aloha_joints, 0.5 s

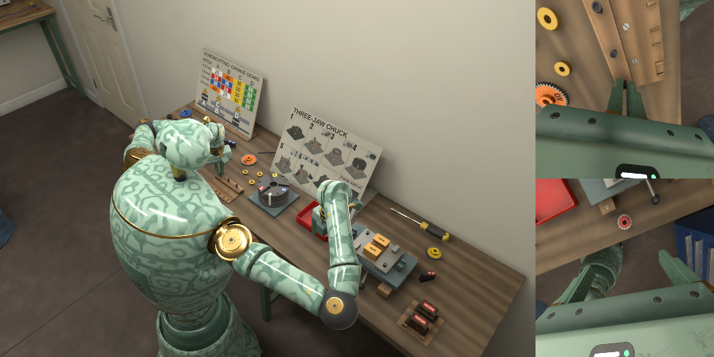R joints 121 88 -85 133 -125 138 3, 323 -373 213, -1 0 -100, -15 -99 0, 104. L joints 70 58 -66 127 117 -120 -14, 400 245 49, 0 -1 -100, -87 50 -1, 8. Torso joints 271. Base. Camera -298 -771 1212, 49 51 -71, 70 -72 -3
[1.227, 1.018, -1.150, 2.220, 2.050, -2.091, -0.250, 0.07, 2.107, 1.543, -1.490, 2.315, -2.174, 2.415, 0.048, 0.95, 0.271, 0.000, 0.000, 0.000]

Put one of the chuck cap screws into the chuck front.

[1.560, 0.849, -1.252, 2.186, 2.361, -2.224, 0.018, 0.00, 2.107, 1.543, -1.490, 2.314, -2.174, 2.415, 0.047, 0.95, 0.271, 0.000, 0.000, 0.000]
